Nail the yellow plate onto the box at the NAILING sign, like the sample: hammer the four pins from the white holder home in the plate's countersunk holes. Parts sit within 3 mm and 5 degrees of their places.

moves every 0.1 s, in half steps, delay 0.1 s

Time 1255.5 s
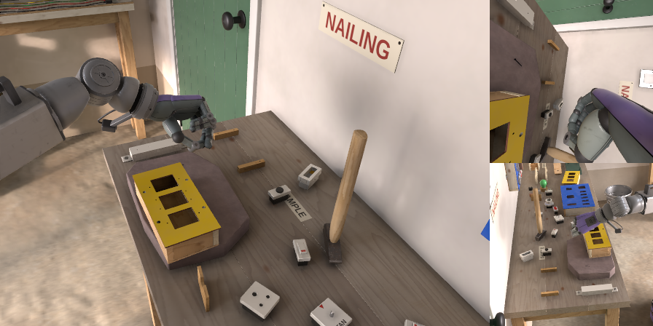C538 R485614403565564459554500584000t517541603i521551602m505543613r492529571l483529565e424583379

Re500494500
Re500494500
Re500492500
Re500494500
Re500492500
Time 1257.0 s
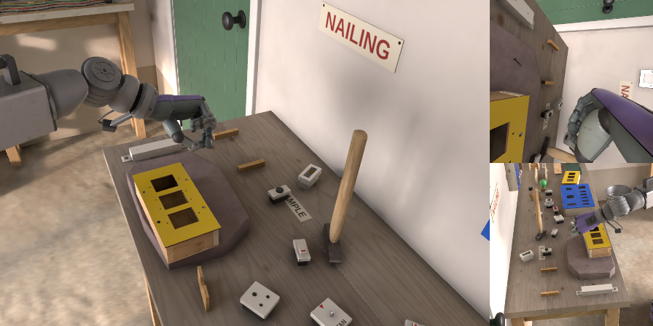C538 R485614403565564459554500584000t517541603i521551602m505543613r492529571l483529565e424577379

R499494497e501492503
hold
Re500496500
hold
hold
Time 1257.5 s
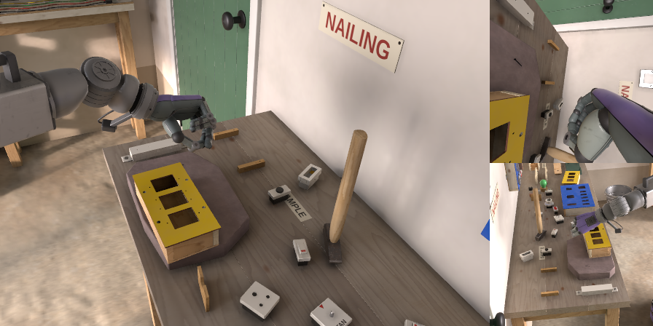C538 R485614403565564459554500584000t517541603i521551602m505543613r492529571l483529565e424577379

hold
hold
hold
R501498498504496508500t501500500i500500499m500497495r499502506l500502504
R502500497507490514500t500497501i498506502m501493475
R506504494509484523500t500494500i498509502m501494476r499502505
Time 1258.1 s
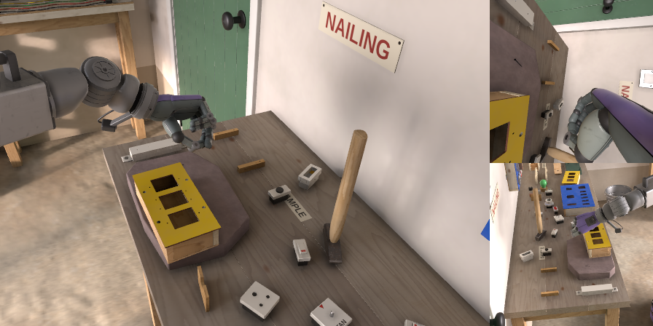C538 R485614403564565460553500585000t517541604i521552602m505542612r492530572l483529565e425576379

R506506494512480529500
R508506496514478533500i499504501r500500501l500501501
R506506494514478533500
R508506496513478535500m500500499l500501501
R508508496513478535500m500500499l500501501
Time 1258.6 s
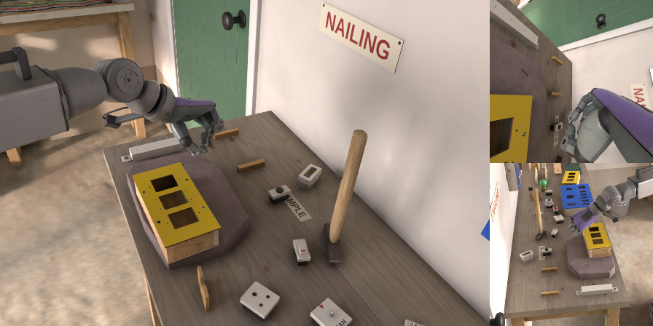C538 R486617403552582476538503592000t517535604i519560604m506536588r491532578l482531569e435571370

R508508496514478533500l500501501
R508508496512478532500l500501501
R508510496508476532500
R508514498502472533500
R509518501496470531500
